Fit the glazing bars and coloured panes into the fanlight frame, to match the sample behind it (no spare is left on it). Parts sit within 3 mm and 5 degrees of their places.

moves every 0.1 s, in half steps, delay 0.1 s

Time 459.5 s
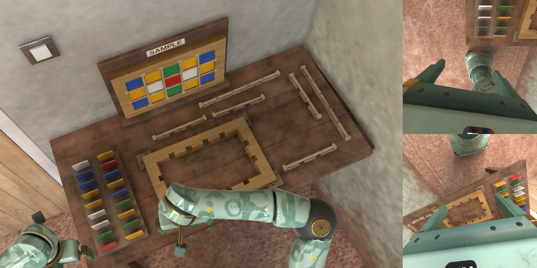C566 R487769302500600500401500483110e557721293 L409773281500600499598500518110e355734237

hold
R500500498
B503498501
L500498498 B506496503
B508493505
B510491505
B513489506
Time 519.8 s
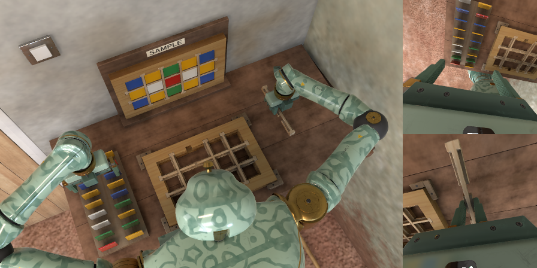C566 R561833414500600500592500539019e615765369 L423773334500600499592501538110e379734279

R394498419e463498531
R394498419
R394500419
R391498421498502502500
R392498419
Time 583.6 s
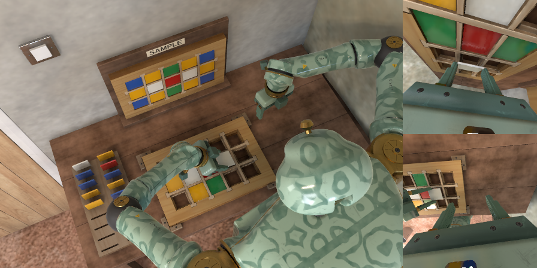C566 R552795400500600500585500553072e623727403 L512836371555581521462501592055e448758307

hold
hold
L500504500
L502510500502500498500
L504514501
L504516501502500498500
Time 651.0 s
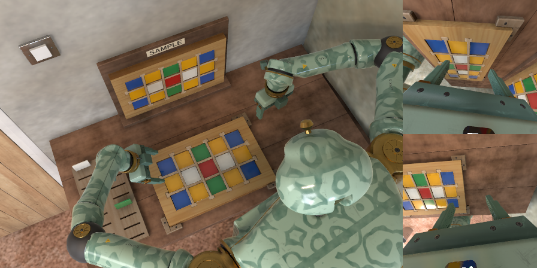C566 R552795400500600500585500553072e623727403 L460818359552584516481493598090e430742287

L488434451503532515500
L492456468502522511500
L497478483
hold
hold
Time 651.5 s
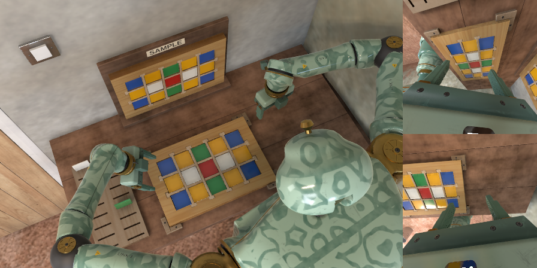C566 R552795400500600500585500553072e623727403 L458806350546589509502489599090e426732278

hold
hold
hold
hold
hold
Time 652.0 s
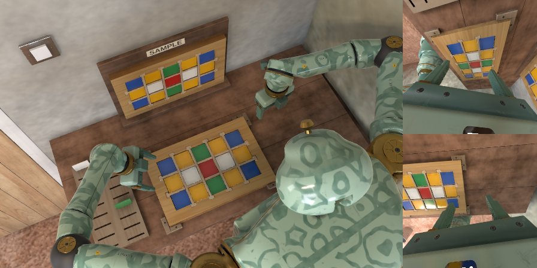C566 R552795400500600500585500553072e623727403 L458806350546588509502489599090e426732278

hold
hold
hold
hold
hold
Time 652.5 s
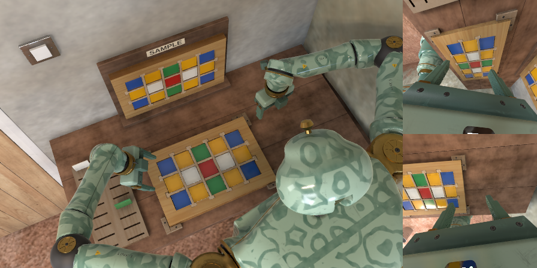C566 R552795400500600500585500553072e623727403 L458806350546588509502489599090e426732278

done
